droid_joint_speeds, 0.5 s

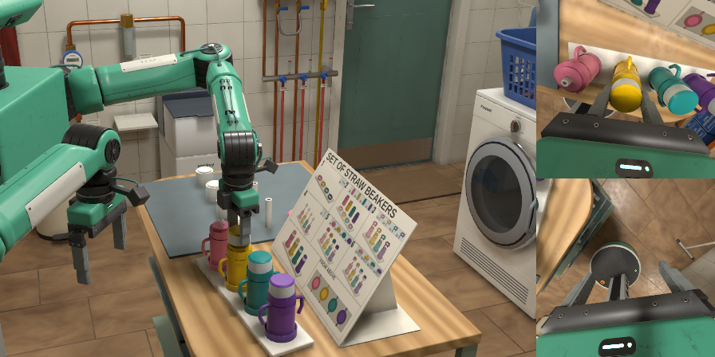R joints 100 68 -81 140 -74 99 -94, 362 -269 269, 0 0 -100, -21 -98 0, 110. L joints 99 26 -106 103 95 -77 -71, 553 63 148, 1 0 -100, 56 -83 0, 49. Torso joints 647. Base. Camera 736 -1224 873, -8 91 -41, 99 10 2

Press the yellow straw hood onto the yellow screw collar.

[0.00, 0.00, 0.00, 0.00, 0.00, 0.00, 0.00, 0.00, -0.06, -0.01, -0.03, -0.02, -0.06, 0.04, 0.00, 0.64, 0.001, 0.000, 0.000, 0.000]
